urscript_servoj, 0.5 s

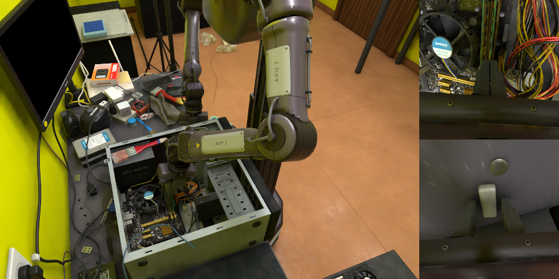R joints -2 37 -72 91 -6 -33 15, 193 -48 18, 14 35 -93, -92 39 1, 34. L joints 18 49 -73 96 -22 -47 5, 351 198 71, 27 1 -96, -96 1 -27, 0. Torso joints 933. Base. Camera 425 773 901, -24 -65 -72, -94 35 0
servoj([-0.0318, 0.6445, -1.2649, 1.5929, -0.1048, -0.5790, 0.2583]) # right
rq_move(177) # right
servoj([0.3168, 0.8530, -1.2715, 1.6811, -0.3907, -0.8272, 0.0810]) # left
rq_move(255) # left
set_torso([0.933])
set_base([0.000, 0.000, 0.0000])

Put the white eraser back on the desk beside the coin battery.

servoj([-0.0311, 0.6444, -1.2639, 1.5924, -0.1071, -0.5789, 0.2594]) # right
servoj([0.3138, 0.8397, -1.2765, 1.6603, -0.3767, -0.8228, 0.0770]) # left
set_base([0.000, 0.000, -0.0001])
